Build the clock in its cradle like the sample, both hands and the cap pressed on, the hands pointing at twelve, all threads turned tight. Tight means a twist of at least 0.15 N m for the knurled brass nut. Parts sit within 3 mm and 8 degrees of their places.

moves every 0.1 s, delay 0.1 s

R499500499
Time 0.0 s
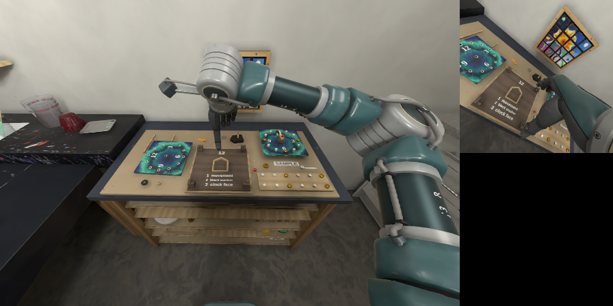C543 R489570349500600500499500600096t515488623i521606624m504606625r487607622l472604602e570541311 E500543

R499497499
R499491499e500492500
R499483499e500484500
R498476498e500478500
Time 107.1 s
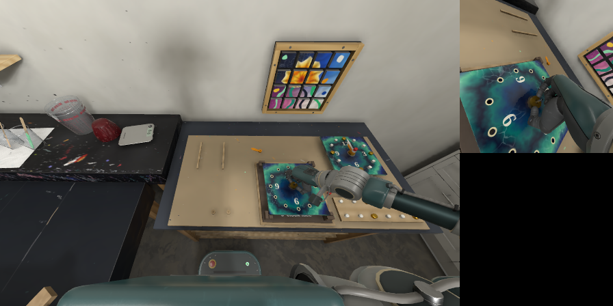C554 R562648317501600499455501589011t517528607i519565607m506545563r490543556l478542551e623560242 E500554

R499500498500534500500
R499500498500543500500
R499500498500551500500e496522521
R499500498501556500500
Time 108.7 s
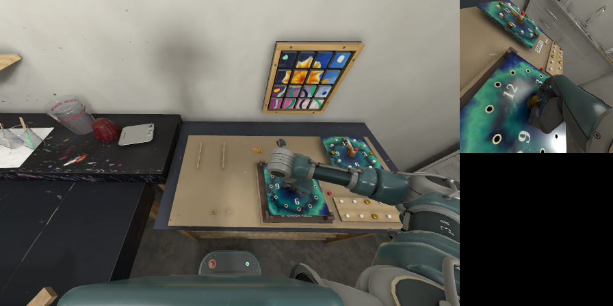C554 R562648315501600501600499491011t517528607i519564608m506545563r490543556l478542551e606583279 E500554

hold
R499499499500500500500
hold
hold
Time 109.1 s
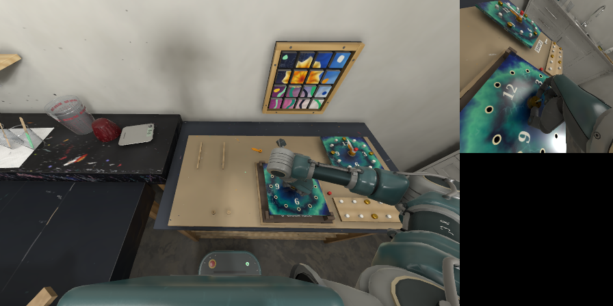C554 R561648315501600501600499491011t517528607i519564608m506545563r490543556l478542551e606583279 E500554

hold
R499499499500500500500
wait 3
R499500499500499500500t502511495i501489494
R500501499499497501500t501504498i500496498
R500501499499491501500t500499500i501500500
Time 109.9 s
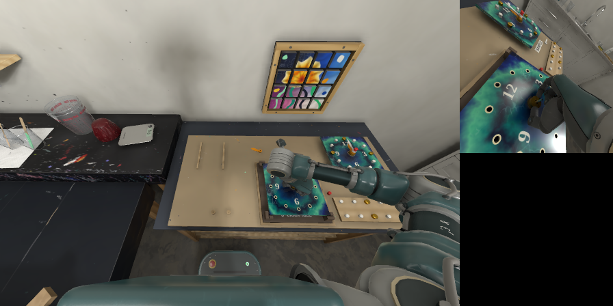C554 R561648315501600501600499492011t517528607i518564608m506545563r490543556l478542551e606583279 E500554

R500501500500482500500i500501500
R500501500500465500500t499498500i500502500
R500500500500451500500t499497500i500502500
R501499499501443500500t499496501i500503500e525472465
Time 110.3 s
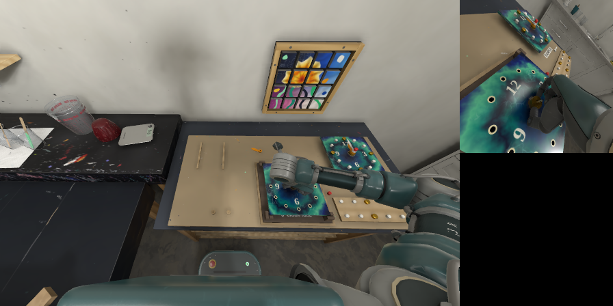C554 R562648316500600500596500527015t518526607i518567608m506545563r490543556l478542551e611579273 E500554

R500499499501441500500t499496500i500503500
R499499499501441500500t500499500m500499504r500499502l500499501
R499499500501442500500t500501499i499501500m500499506r500498506l501498505
R499498500501443500500m500500506r500499503l500499504
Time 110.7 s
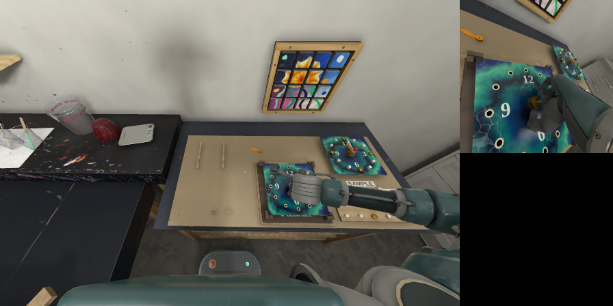C554 R562648316500600500555500584020t517522607i518570608m506544564r490543557l478541551e618570261 E500554

R499498501500446501500m500500506r501497504l501499503
R499499500500453501500m500500505r500498504l501500502
R499499501501460501500m500500504r500499505
R499498501501466501500l500500502
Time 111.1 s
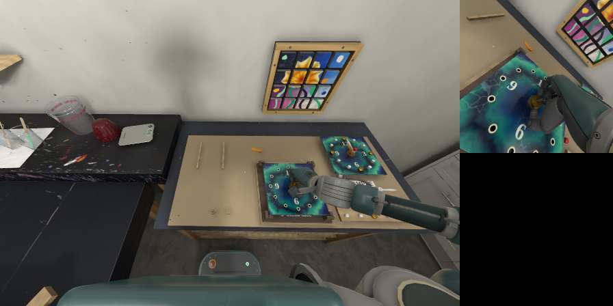C554 R562649317501600499476501597018t517524606i517570608m506544573r490540563l479540556e622560244 E500554

R499498502501470501500
R499499501501473501500l500500502
R499499501501474500500
R498499500501474500500
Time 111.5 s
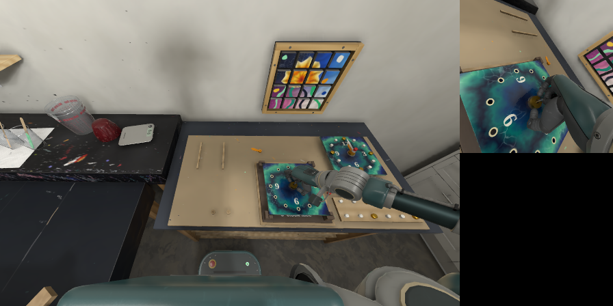C554 R562648317500600499443501582018t517524606i517570608m506544574r490540566l478539558e623559243 E500554

R498500499500473500500
R498500499500471500500
R497500500500465500500l501499501
R496499500501459500500e496506525
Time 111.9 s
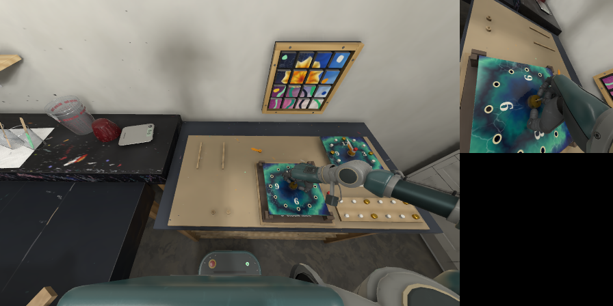C554 R562649317500600500413501550018t517524606i517570608m506544574r490540566l478540559e622561248 E500554

R496499499501453500500e493506533
R497499499500447500500
R497500498500443500500
R496500498500442500500
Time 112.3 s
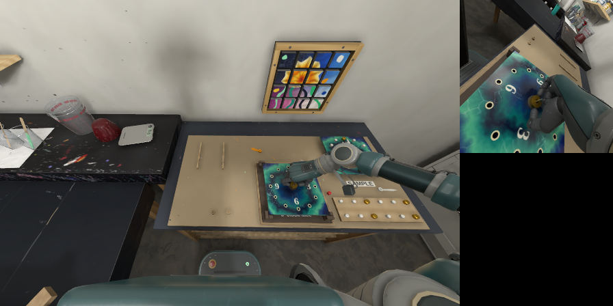C554 R561648317500600500400500493018t517524606i517570608m506544574r490540566l479539560e619563259 E500554

R497500498500442499500e480509545
R498500497500441499500
R498500497500441499500e478503539
R498501497500441499500
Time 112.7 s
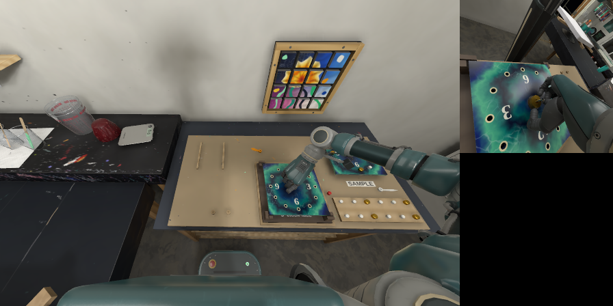C554 R560648317499600500446500416018t517524606i517570608m506544574r490540566l479539560e610567279 E500554

R499501497501442499500
R500501497501442499500e483497524
R500500497501446499500
R499499498500456499500
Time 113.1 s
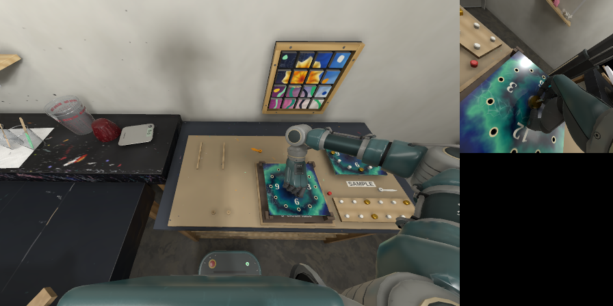C554 R561648316499600500524500403018t517524606i517570608m506544574r490540566l479539560e603566289 E500554

R499500498500470499500
R500500499500485499500
hold
hold
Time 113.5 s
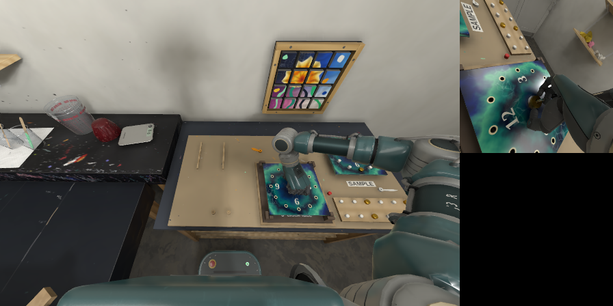C554 R561648316500600500557500418018t517524606i517570608m506544574r490540566l479539560e602566291 E500554

hold
R498500499501501500500t501505500i500495500
hold
R499499499500502500500i500495500
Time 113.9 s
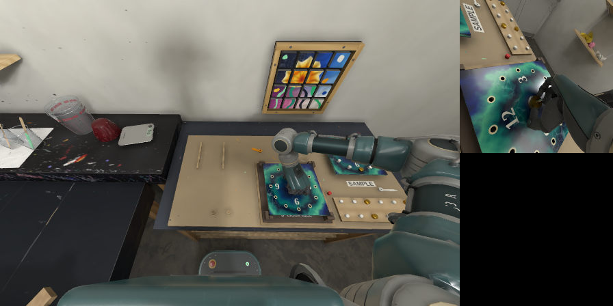C554 R561648316500600500557500418014t517526607i517567608m506544574r490540566l479539560e601566291 E500554

R500499499500504500500t500499500i500499500
R499499499500508500500t500502498i501495497m500500499r500500499l500501499
R499500500500516500500t501508496i502490495m500500497r500500497l500500497
R499500500500532500500t501512495i502488494l501500497
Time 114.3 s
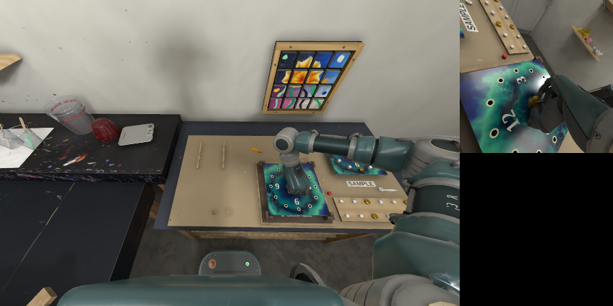C554 R561648316500600500550500413012t517527606i518565607m506544573r490540565l479539559e602566291 E500554

R499499501500548500500m500500497r500500497l501500497e511501486
R499499501500557500500t501513496i502487495m500500497r500500497l501501497
R500499501500559500500t501513495m500500497r500500497
R500499501500559500500m500500497r500500497l500500498
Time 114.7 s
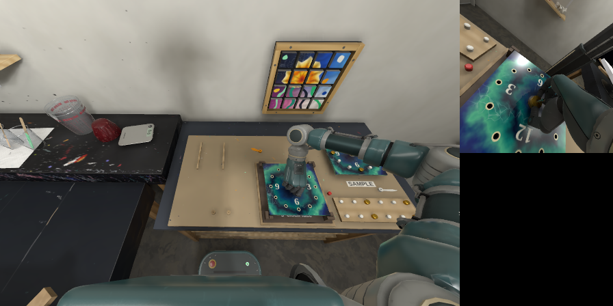C554 R560649316501600500485500401010t517529606i518564608m506544569r490540561l479540555e606567286 E500554

R500499501500559501500m500500497r500501497l500500498e521496466
R501499501500559501500
R501499501500559500500i503487493m500500497r500501498l500501498
R501499500501558500500
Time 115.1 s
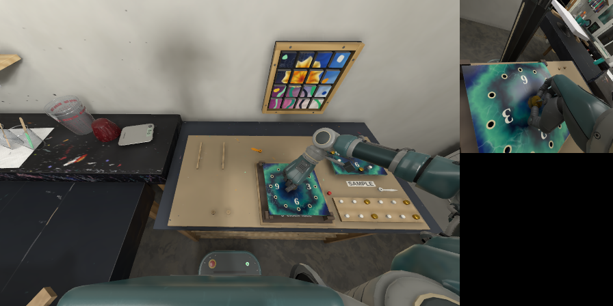C554 R561648317501600499412500453010t517529606i518564608m506544565r490541558l479540552e616566268 E500554

R501498500501558501500
R501498499501554501500m500501498r499501499l500501499
R501499499501551500500
R501499499501544500500
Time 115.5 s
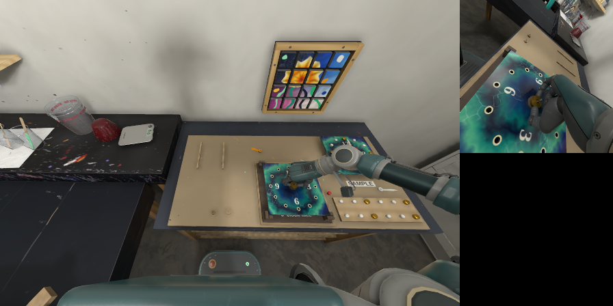C554 R561649317501600499404501528011t517529606i519564608m507545563r490541557l478541551e621562251 E500554

R500499499501537501500r500502499
R499499498500532501500
R499499498500528500500
R499499498500526500500
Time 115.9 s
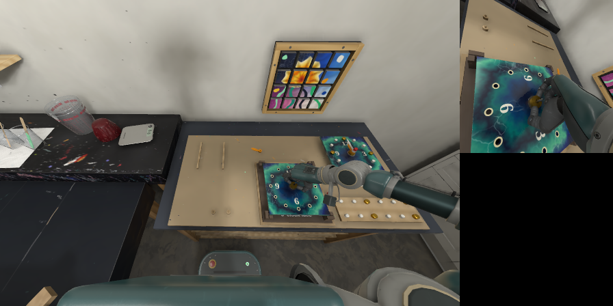C554 R562649317500600499425501566011t518529607i519564608m507545562r490543556l478542551e622560245 E500554

R498499498500526500500
R498499497500527500500
R498499497500529500500
R499499498501531500500
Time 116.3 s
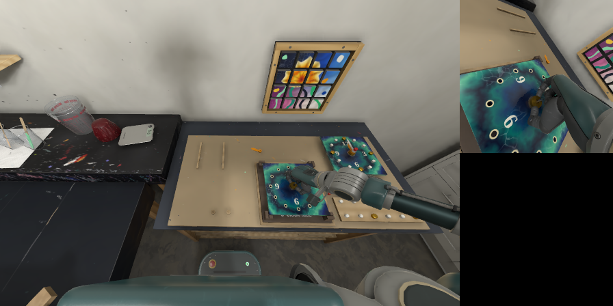C554 R562649317501600499458501591011t517529607i519564608m507545562r490543556l478542551e622559243 E500554

R499499498500536500500
R499499498500543500500t503512494i501487494e497510519
R498499498500550500500
R498499498501555500500
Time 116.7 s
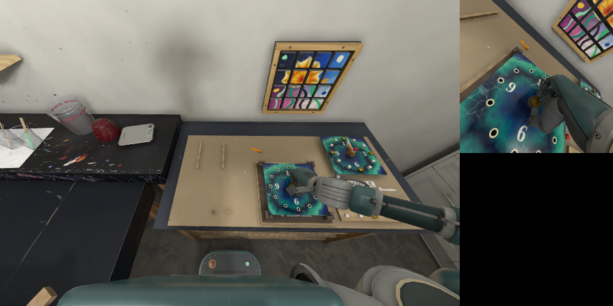C554 R562649317500600499516501599011t518529607i518564608m507545562r490543556l478542551e621564250 E500554

R498500498500557500500e484525549
R498500498499558499500
R498499498499559499500
R498500498499559499500
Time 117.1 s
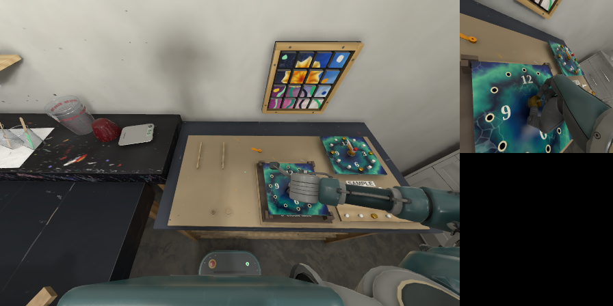C554 R562648316499600500576500565011t519529606i518564608m507545562r490543556l478542551e616572265 E500554

R498500499499555499500e476522533
R498499499499546499500
R498499500499533499500
R498499499499517500500
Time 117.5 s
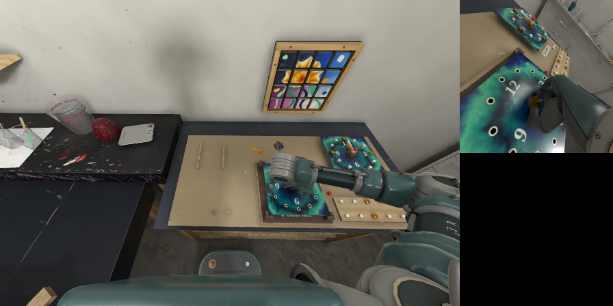C554 R561648316500600501600500500011t519529606i518564608m507545562r490543556l478542551e607581278 E500554

hold
hold
R499499500499499500500t500511496i502489495
R499499500499497500500t500505498i501495498
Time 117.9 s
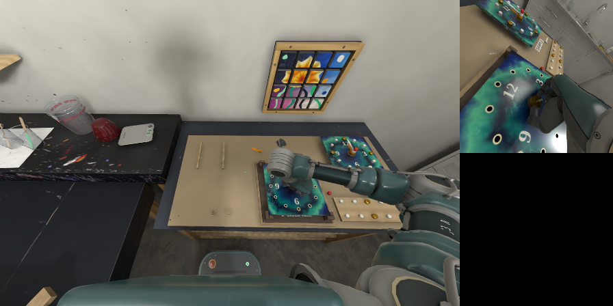C554 R561648316500600500600500491011t519529607i518564608m507545562r490543556l478542551e606583280 E500554

R499499499500491500500t500499500i500500501
R500499499500481500500i500501500
R500500499500465500500t500498500i500501499
R501500499500451500500t500497500i500502499e519479476
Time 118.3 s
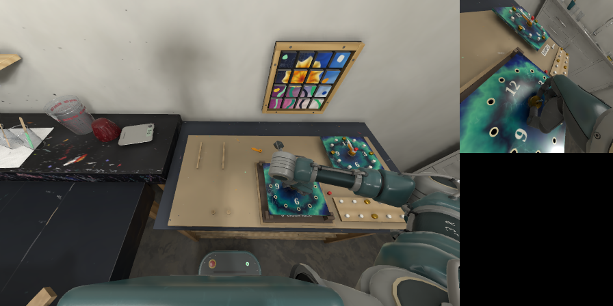C554 R561648316500600500599500510013t519527607i517566609m507545562r490543556l478542551e607581278 E500554

R501499499500444500500t499495501i499504500
R500499500501442500500t499496500
R499499500501441500500t499499499m500499502r500499502l500499501
R499499500501442500500m500499506r500498504l500499504
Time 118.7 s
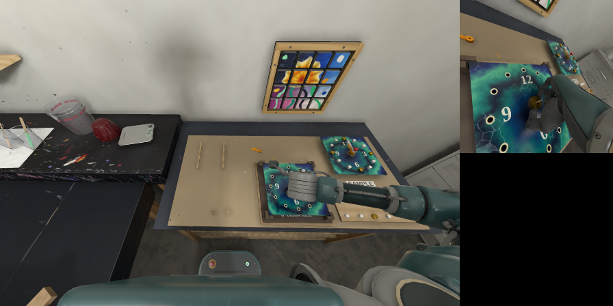C554 R562649316500600499555500584020t518523607i517570608m507545563r490543556l478541551e618570261 E500554

R499499500501444500500i500500499r500497505l500499503
R499499501501446501500t499501500m500500506r500499506l501499505
R500499501500453501500m500500506
R500498501500460501500r500500504l500500503
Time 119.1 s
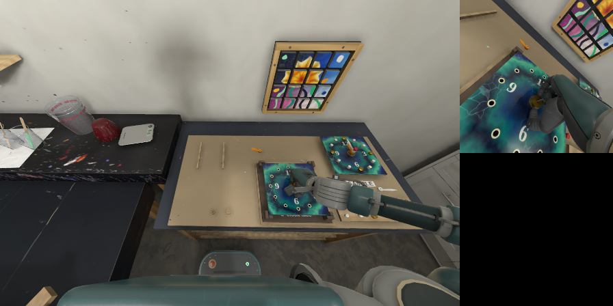C554 R562649317501600499490501599018t517523606i517570607m507544570r490540563l478540556e622562248 E500554

R499498501501466501500m500500503l500500502
R499499501501470501500
R499499501501473501500r500500501
R499499501501475500500l501500501
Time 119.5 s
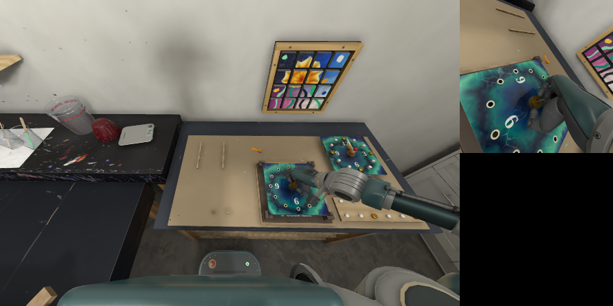C554 R562649317500600499446501584018t517524606i517570607m506544574r490540565l478540559e623559243 E500554

R499499500501474500500
R498500499500473499500
R498500500500471500500
R497500500500465500500l500499500e498503520
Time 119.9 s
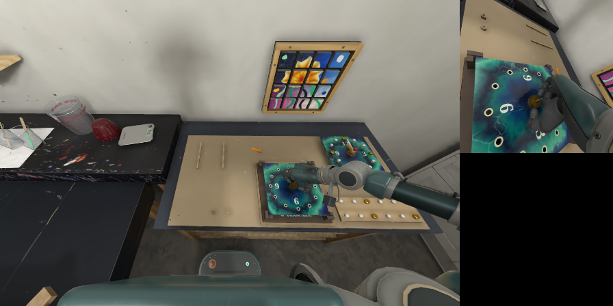C554 R562649318501600500416501555018t517524606i517570607m506544574r490540566l479540559e622560246 E500554

R497499499500459500500
R496499500500453500500
R496500498500447500500
R497500498500443500500e486510544
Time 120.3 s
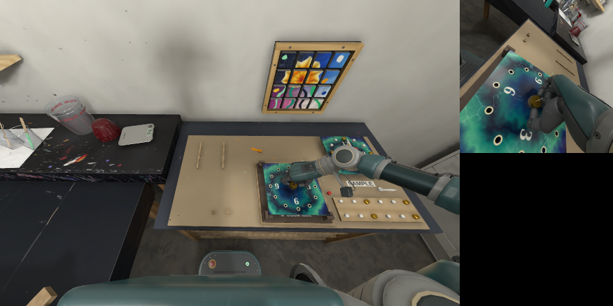C554 R561649318500600500400500503018t517524606i517570607m506544574r490540566l479539559e621562255 E500554

R497500498500442500500
R497499498500442500500
R497500497500441499500e479506541
R499500497501441499500
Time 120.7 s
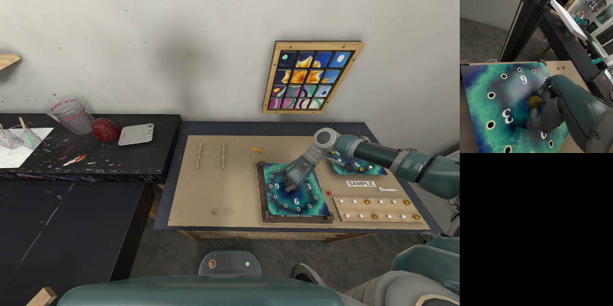C554 R560648317499600500437500422018t517524606i517570607m506544574r490540566l479539559e612566276 E500554

R499500498501441499500e478501535
R500501497500442499500
R499501497500442498500e481498526
R500501497501446499500
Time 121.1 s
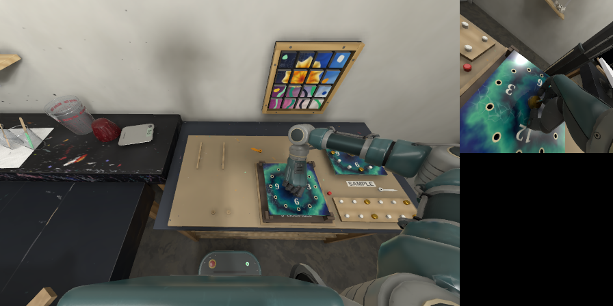C554 R560648316499600500504500400018t517524606i517570607m506544574r490540566l479539559e606567286 E500554

R500500498501455499500
R500500498500470499500
R499499499500485499500
hold
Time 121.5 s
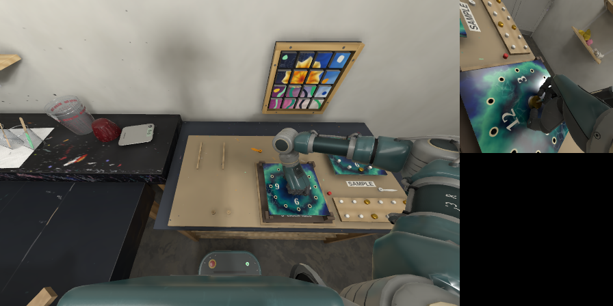C554 R561648316500600500557500418018t517524606i517570607m506544574r490540566l479539559e601566292 E500554

hold
R499500499t500502500i500498500
R499500499500502500500t500505500i500495500
hold
R499499499500504500500i500495500
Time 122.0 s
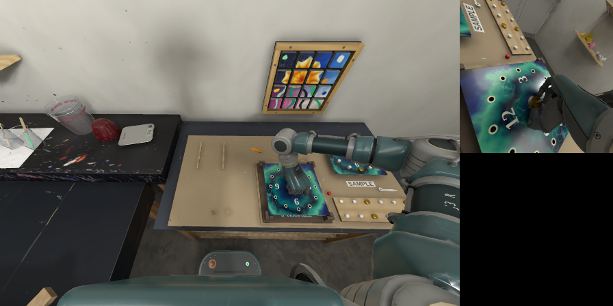C554 R561649316500600500556500417013t517527607i517567608m507544574r490540566l479539559e601566292 E500554

R499499499501508500500t500500499i500498499
R499500499501516500500t501505497i501493497m500500498r500500497l500501498e503498497
R499500500500533500500t501511495i502489494m500500497l501500497
R499499501500548500500t502512496m500500497r500500497l501500497
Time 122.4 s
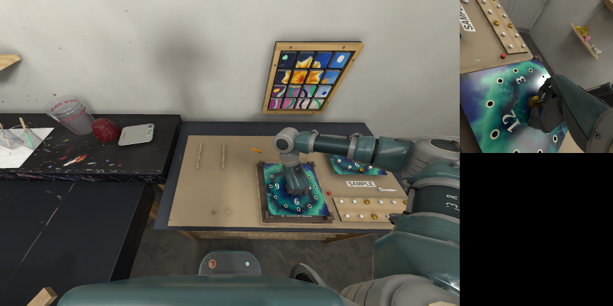C554 R561649316500600500546500411012t517527606i518565607m507544573r490540565l479539559e602566291 E500554

R499499501500557500500t501514495i502487495m500500497r500500497l501501498
R500499501500558500500m500500497r500500497l500500498e518501475
R500499501500559501500t501513495m500500497r500500497l500500498
R500499501500559501500i502487494m500500497r500500497l500500498
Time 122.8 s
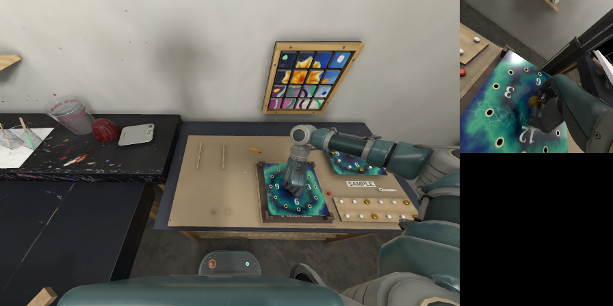C554 R560649316501600500465500406011t517529606i517565608m507544569r490540561l479539555e610567280 E500554

R501499501500558501500e522495460
R501499501500558500500m500500497r500501498l500501498
R501499500500558500500
R501499500501558500500
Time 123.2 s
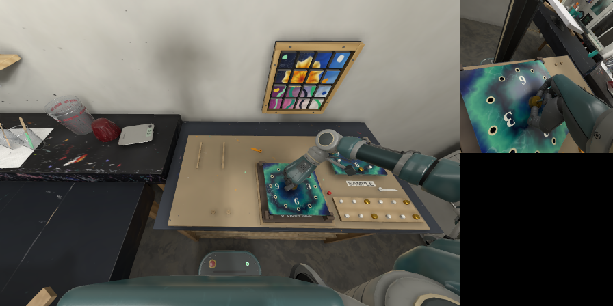C554 R561649317501600500412500453010t518529607i517565608m507544566r490540558l479540553e616565268 E500554

R501498500501554500500m500501498r500501498l500501499
R501498499501550501500
R501499499501544501500
R500499499501537500500r499502499
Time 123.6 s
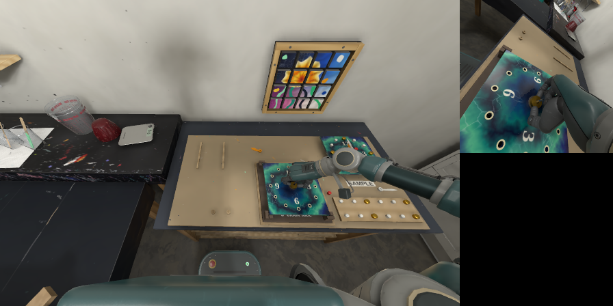C554 R562649317500600499407501536011t518529607i517565608m507545563r490542556l478541551e622561249 E500554

R499499499501531500500
R499499498500528500500
R499499498500527501500
R498499498500526501500
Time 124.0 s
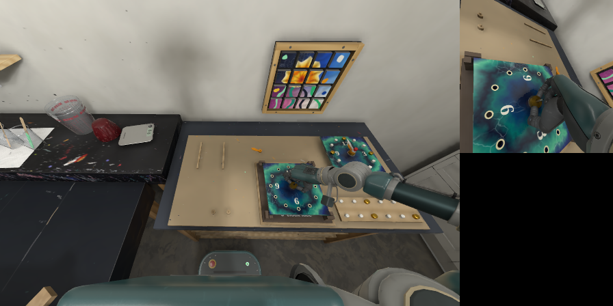C554 R562649317501600500428501569011t518529607i517565608m507545563r490543556l478541551e623559245 E500554

R498499498500526500500
R499499498500528500500
R499499498500531500500
R499499498500537500500
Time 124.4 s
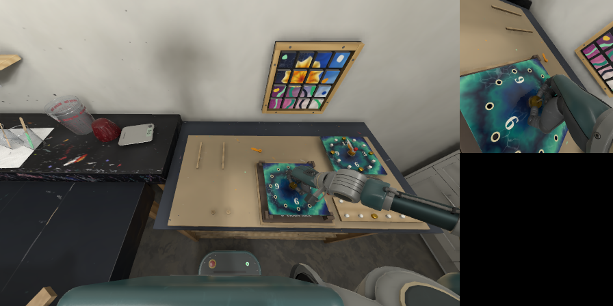C554 R562649317500600499463501593011t518529607i517565608m507545563r490543556l478541551e622560244 E500554

R499499498500543500500e497509520
R498499498500549500500
R498499498500554500500
R498500498500558499500
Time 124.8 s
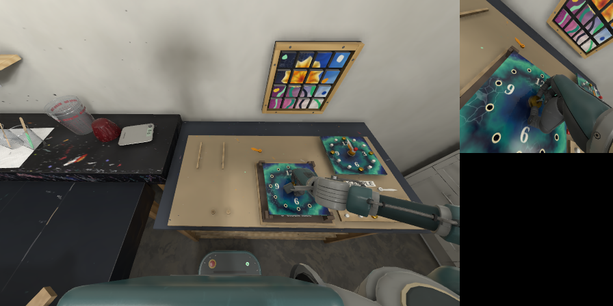C554 R562649317499600500524500597011t517529607i517565608m507545563r490543556l478541551e620566255 E500554

R498500498500559499500
R498500498499559499500e476526548
R498500498499559499500
R498499499499555499500
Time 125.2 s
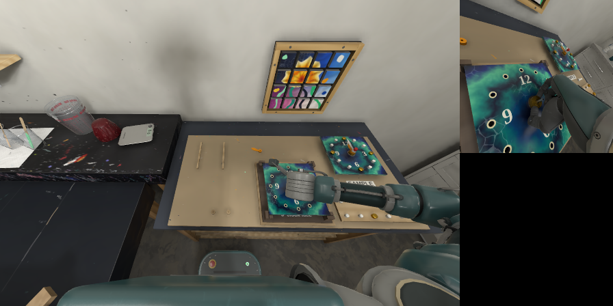C554 R562649316499600501588500548011t517529607i517564608m507545563r490543556l478541551e611577274 E500554

R498499499499546499500e482516522
R498500499499533500500
R498499499499517500500
hold
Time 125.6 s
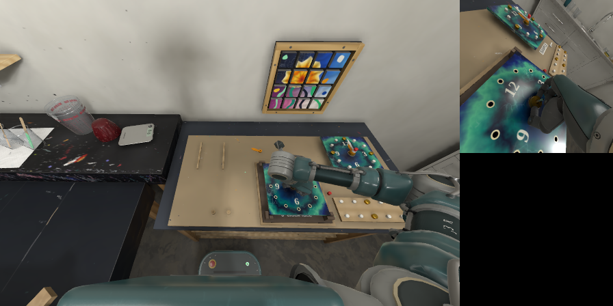C554 R561649316500600501600500496011t517529607i517565608m507545563r490543556l478541551e606582280 E500554

hold
R499499499499499500500t501511495i502489494
R499499499499497500500t500505498i501495498
R500499499500491500500t500499500i500500501
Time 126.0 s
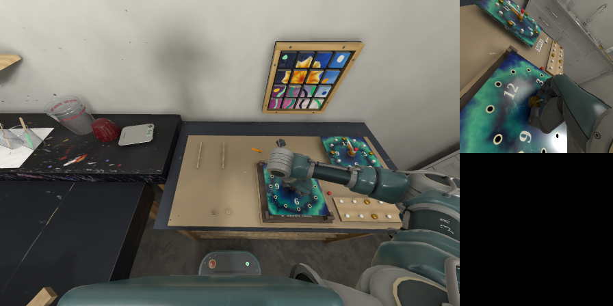C554 R561649316500600500600500491011t517529607i517565608m507545563r490543556l478541551e605582280 E500554

R500499499500482500500i500501500
R500499499500465500500t500498500i500502500
R501500500500451500500t499497500i500502499e521479476
R501499499501443500500t499495501i500504500
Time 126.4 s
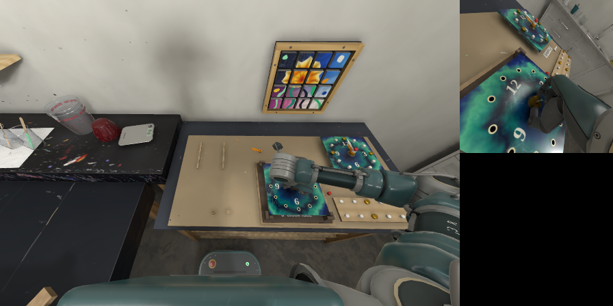C554 R561648316500600500598500518013t518527607i517566608m507545563r490543556l478541551e608580277 E500554

R500499499501442500500t499496500
R499499499501441500500t499499499m500500502r500499501l500499501
R499499500501442500500t500501499m500499506r500499502l500499504
R499499501501444500500r500498506l500499503
